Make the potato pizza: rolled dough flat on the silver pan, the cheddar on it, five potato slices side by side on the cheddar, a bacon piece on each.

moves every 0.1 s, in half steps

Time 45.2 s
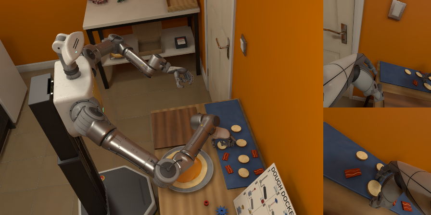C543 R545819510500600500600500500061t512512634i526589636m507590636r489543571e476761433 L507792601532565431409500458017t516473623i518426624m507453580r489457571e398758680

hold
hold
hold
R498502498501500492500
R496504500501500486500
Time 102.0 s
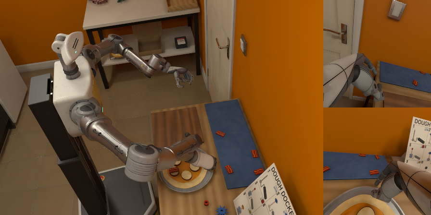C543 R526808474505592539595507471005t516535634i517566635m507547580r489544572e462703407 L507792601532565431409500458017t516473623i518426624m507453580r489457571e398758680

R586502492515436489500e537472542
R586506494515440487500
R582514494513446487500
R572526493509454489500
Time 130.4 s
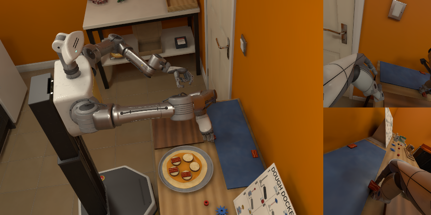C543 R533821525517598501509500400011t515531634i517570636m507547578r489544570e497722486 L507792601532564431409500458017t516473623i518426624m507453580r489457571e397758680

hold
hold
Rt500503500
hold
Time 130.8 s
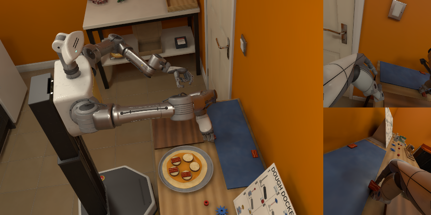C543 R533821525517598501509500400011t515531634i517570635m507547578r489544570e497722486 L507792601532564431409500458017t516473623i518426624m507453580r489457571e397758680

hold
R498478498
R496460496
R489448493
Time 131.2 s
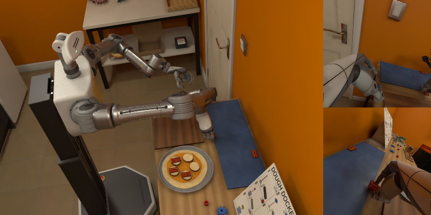C543 R533816525518598501509500400011t515531635i517570635m507547578r489544570e497719485 L507792601532564431409500458017t516473623i518426624m507453580r489457571e397758680

R479454483
R461466465500500502500
R442484444
R431492433t500502500
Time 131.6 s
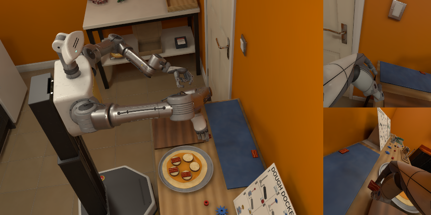C543 R524811517517598502509500400011t515531635i517570635m507547578r489544570e497712477 L507792601532564430409500458017t516473623i518426624m507453580r489457571e397758680

R429494431500502504500
R429496433
R429496433498500504500t500502499
R429496433498500504500
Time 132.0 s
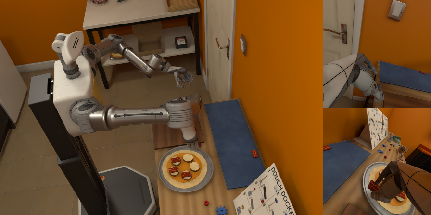C543 R510810504516599502509500400011t515531635i517570635m507547578r489544570e496708464 L507792601532564431409500458017t516473623i518426624m507453580r489457571e397758680

R433498437
R446508448
R461518463
R477528480t500503500
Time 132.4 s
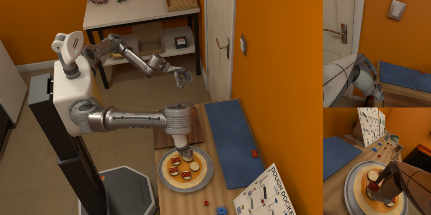C543 R500812494515599502509500400011t515531634i517570635m507547578r489544570e494708456 L507792601532564431409500458017t516473623i518426624m507453580r489457571e397758680

R489532491e505518508
R496522498500500502500
R498506500500500502500
Rt500502499
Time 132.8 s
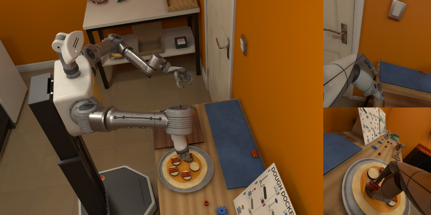C543 R499816494514599501509500400011t515532635i517570635m507547578r489544570e494711457 L507792601532564431409500458017t516473623i518426624m507453580r489457571e397758680

hold
hold
hold
Rt500501500i499500500
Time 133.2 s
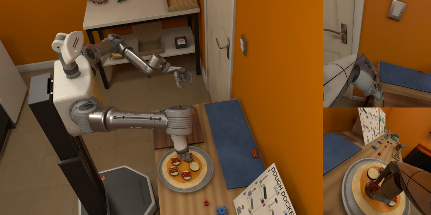C543 R499816494514599501509500400011t515531634i517570635m507547578r489544570e494711457 L507792601532564431409500458017t516473623i518426624m507453580r489457571e397758680

Rt500497500i500503500m500500501r500500501
Rt499496500i500504500m500500502r500500502
Rt499496500i500504500
hold
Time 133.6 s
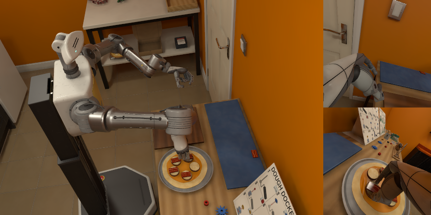C543 R499816494514599501509500400016t515528634i517574635m507547580r489544571e494711457 L507792601532564431409500458017t516473623i518426624m507453580r489457571e397758680

R500496498i500501500
R502474498
R510452499500500498500t501504500i500498500
R548456501499504492500t501506500i500495500
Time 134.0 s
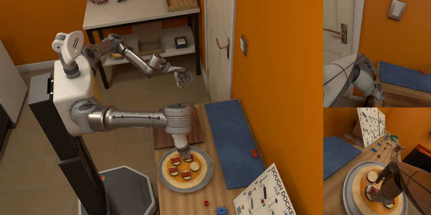C543 R501809494515599501509500400015t515529634i517574635m507547580r489544571e494707456 L507792601532564431409500458017t516473623i518426624m507453580r489457571e397758680

R590474500499506486500t501506500
R622490499499508482500t501505500i500495500
R634496501499508480500i500495500
R638500500499508480500t500501500i500498500m500500499r500500499
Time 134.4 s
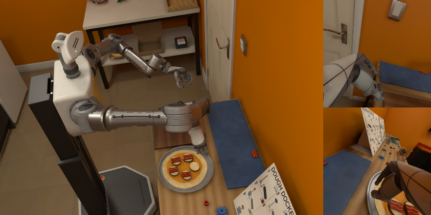C543 R527808494526597499503498400006t516535634i517567636m507547580r489544571e494706457 L507792601532565431409500458017t516473623i518426624m507453580r489457571e398758680

R638498500499508480500t500501500i500499500m499500500r500499500
R637496502500508478500i500499500
R637498502500506478500
R632502501498506478500
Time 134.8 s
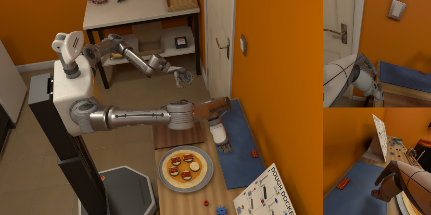C543 R556807494538593497497498400005t516535634i517566636m506547580r489543571e496712465 L507792601532565431409500458017t516473623i518426624m507453580r489457571e397758680

R622508499498506478500m501500500r500501500
R598522501499506480500
R576534501499504484500
R552538500501502488500
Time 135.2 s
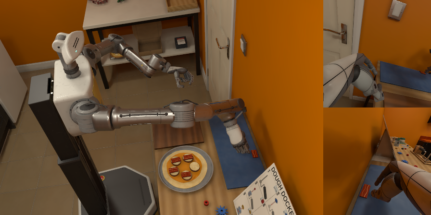C543 R576813495547588494492497400005t516535634i517566636m507547580r489544571e497723477 L507792601532565431409500458017t516473623i518426624m507453580r489457571e397758680

R536532499
R516520499500500494500
hold
R498500498
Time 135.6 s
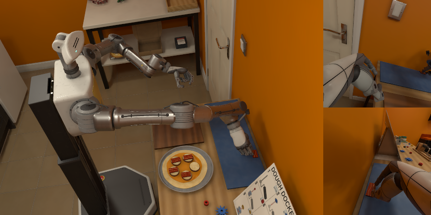C543 R580816495549587493491497400005t516535634i517566636m507547580r489544571e497729481 L507792601532564431409500458017t516473623i518426624m507453580r489457571e397758680

hold
hold
R508502495506500500500
R518506495510500499500
R516510495508500497500
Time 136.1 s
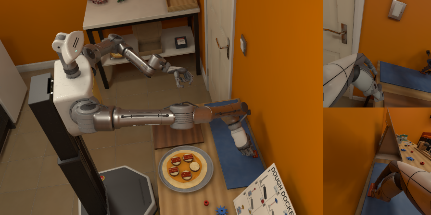C543 R582817494550587496491501400005t516535634i517566636m507547580r489544571e497730481 L507792601532564431409500458017t516473623i518426624m507453580r489457571e397758680

R506510498504500498500
R500506498
R498502498502498500500
R492502497502488500500
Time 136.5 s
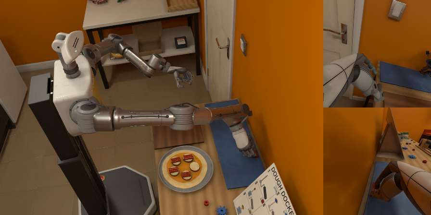C543 R583818495550586498492503400005t516535634i517566636m507547580r489544571e497732482 L507792601532564431409500458017t516473623i518426624m507453580r489457571e397758680

R488502495500474500500
R480502495500460500500
R474502494500450502500
R470502494500444502500t500499500i499500500
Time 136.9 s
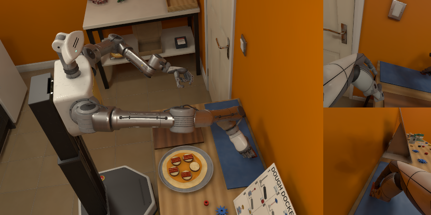C543 R580818495550586510517502401005t516536634i517566636m507547580r489544571e497724470 L507792601532564430409500458017t516473623i518426624m507453580r489457571e397758680

R470502494500442502500e494458436 Le506500500
R470502496500440502500
R470502496500440502500
R470502496502440502500
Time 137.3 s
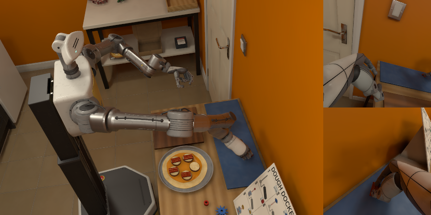C543 R574818495541587529555502416005t516535634i517566636m507547580r489544571e495716457 L507792601532564430409500458017t516473623i518426624m507453580r489457571e398758680

R472504496502440500500
R472504496500440500500
R470502498500440502500
R472502498500440502500
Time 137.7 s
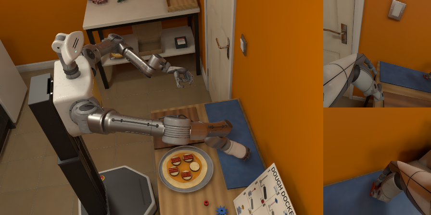C543 R569818495526587543584502446005t516535634i517566636m507547580r489544571e491712446 L507792601532564431409500458017t516473623i518426624m507453580r489457571e398758680

R472504498502440502500
R468504498502440502500e490496479
R462504499500444500500e493496484
R450504502500456500500t500498500e491498481
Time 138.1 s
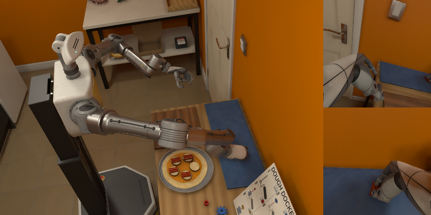C543 R563818496507587549599502483005t516536634i517566636m507547580r489544571e489710440 L507792601532564431409500458017t516473623i518426624m507453580r489457571e398758680

R438502504500468502500
R432504507502482502500
R434504507
R456504503t500499501
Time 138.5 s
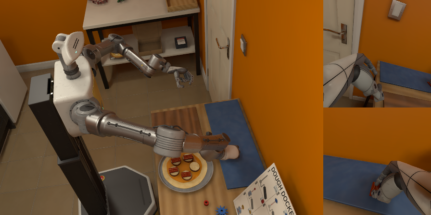C543 R551818497499587550600502498005t516535634i517566636m507547580r489544571e484711431 L507792601532564431409500458017t516473623i518426624m507453580r489457571e398758680

R480502501
R492490503500504502500
R494480502500512500500
R494482502500528500500
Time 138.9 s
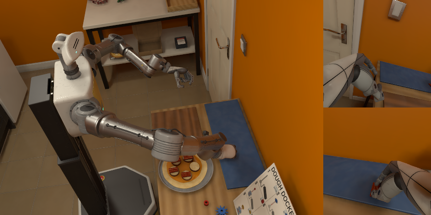C543 R549816497501587550600502494006t516534635i517566636m507547580r489544571e482710428 L507792601532565431409500458017t516473623i518426624m507453580r489457571e398758680

R490492501498544498500t500501500e491530481
R490498501498558498500
R492498503498566496500
R492502507498570498500e527538538
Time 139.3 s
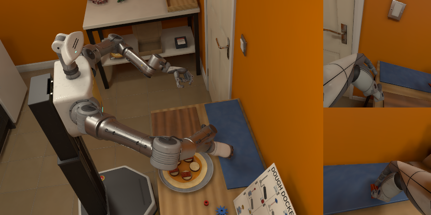C543 R548815497520587545591501458005t516535635i517566636m507547580r489544571e481717426 L507792601532565431409500458017t516473623i518426624m507453580r489457571e398758680

R493502509498572498500e538528559
R493500509498572496500e539528573
R493500509498572496500e537534576
R493502509498570498500e536536582
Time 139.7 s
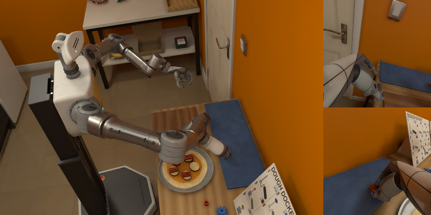C543 R548816498538587532564500423005t516535635i517566636m507547580r489544571e488723438 L507792601532565431409500458017t516473623i518426624m507453580r489457571e398758680

R494502506496568498500e532536582
R496502506496560498500
R496498506498550498500
R496502502498538500500
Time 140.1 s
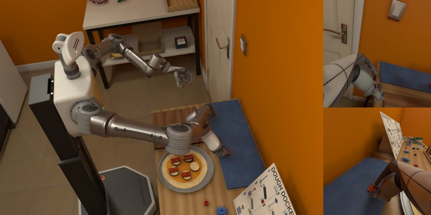C543 R547816498549587509521498402005t516535635i517566636m507547580r489544571e493729451 L507792601532564431409500458017t516473623i518426624m507453580r489457571e398758680

R498500502498526500500
R498500500498514500500
hold
hold
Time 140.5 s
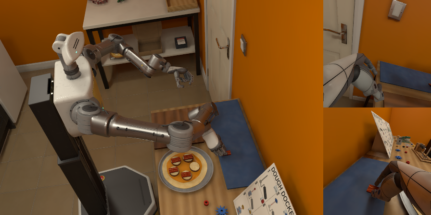C543 R547817498550587502509497400005t516535635i517566636m507547580r489544571e494731455 L507792601532564431409500458017t516473623i518426624m507453580r489457571e398758680

R512500499
R522504500500500498500
R520508501
R508512501
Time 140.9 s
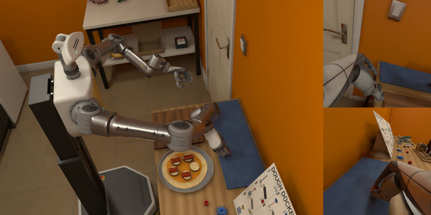C543 R551818498550586502509497400005t516535635i517566636m507547580r489544571e494732457 L507792601532565431409500458017t516473623i518426624m507453580r489457571e398758680

hold
R494502498
R476500496
R454500495
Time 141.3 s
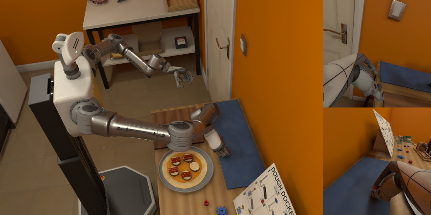C543 R549819499550586502509497400005t516535635i517566636m507547580r489544571e494732456 L507792601532564431409500458017t516473623i518426624m507453580r489457571e398758680

R439500492
R441500492t500500499
R462500495i500499500
R484502497t500498499i500500499
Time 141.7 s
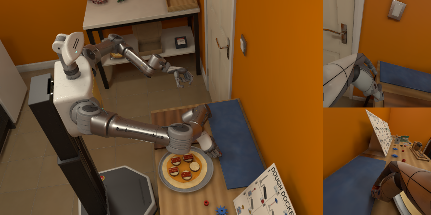C543 R539818498551586502509497400005t516535634i517566636m507547580r489544571e493732453 L507792601532564431409500458017t516473623i518426624m507453580r489457571e398758680

R496500498t499494500i500504500
Rt499491500i500509500
Rt498491500i499510500
Rt499493500i500506500
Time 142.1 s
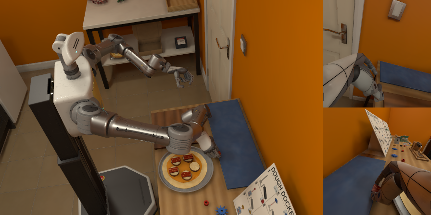C543 R539819498550586502509497400016t515528634i517574635m507547580r489544571e493732453 L507792601532564431409500458017t516473623i518426624m507453580r489457571e398758680

Rt499495500i499500500
Ri500498500
hold
Rt500499501
